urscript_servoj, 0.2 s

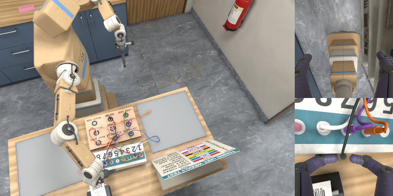R joints 51 104 -90 57 -58 44 52, 110 -717 55, 20 20 -96, 98 -2 20, 20, tips 0 -19 131, 0 18 131. L joints 118 -14 -103 78 -76 30 -87, 347 -19 188, 0 0 -100, 0 -100 0, 126, tips 0 75 146, 0 -74 147. Torso joints 530. Base. Camera 243 -948 1310, 15 46 -88, 97 -25 3
servoj([0.8922, 1.8124, -1.5670, 1.0025, -1.0138, 0.7598, 0.9095]) # right
rq_move(214) # right
set_thumb([0.000, -0.019, 0.131]) # right
set_index([0.000, 0.018, 0.131]) # right
servoj([2.0571, -0.2473, -1.7933, 1.3614, -1.3272, 0.5160, -1.5202]) # left
rq_move(0) # left
set_thumb([0.000, 0.075, 0.146]) # left
set_index([0.000, -0.074, 0.147]) # left
set_torso([0.530])
set_base([0.000, 0.000, 0.0000])

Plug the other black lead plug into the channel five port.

servoj([0.9056, 1.8098, -1.5888, 1.0054, -0.9969, 0.7570, 0.9193]) # right
set_thumb([0.000, -0.019, 0.130]) # right
